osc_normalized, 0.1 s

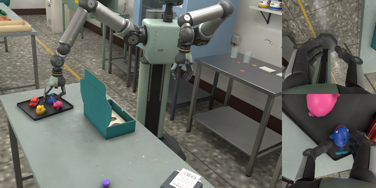R 254 -702 24, -1 -5 -100, 4 -100 5, 46, tips 0 1 137, 23 67 147, 0 64 147, -23 67 147. L 482 -41 238, 0 0 -100, 0 -100 0, 32, tips 0 25 145, 23 -24 147, 0 -24 147, -23 -24 147. Base. Camera 1841 -618 805, -87 23 -42, 22 97 8

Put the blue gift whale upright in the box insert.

[-0.001, 0.001, 0.097, 0.000, 0.000, 0.000, 0.51, 0.000, 0.000, 0.000, 0.000, 0.000, 0.000, 0.000, 0.000, 0.000, 0.000, 0.000, 0.000, 0.001, -0.002, 0.000, 0.000, 0.000, 0.000, 0.50, 0.000, 0.000, 0.000, 0.000, 0.000, 0.000, 0.000, 0.000, 0.000, 0.000, 0.000, 0.000, 0.000, 0.000, 0.000]
